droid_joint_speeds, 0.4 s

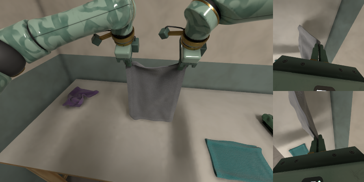R joints 138 19 -123 91 -96 73 -45, 571 -100 1221, 49 -1 -87, 87 -1 49, 3. L joints 109 25 -81 90 112 -112 11, 575 103 1223, 50 0 -87, 87 2 50, 4. Torso joints 373. Base. Head 8 38. Camera 140 12 1422, 78 11 -62, 14 -99 0

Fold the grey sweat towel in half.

[0.00, -0.01, 0.00, -0.01, 0.00, 0.00, 0.00, 1.00, 0.00, 0.01, 0.00, 0.00, 0.00, 0.00, 0.00, 1.00, 0.000, -0.064, -0.206, -0.004, 0.00, 0.00]
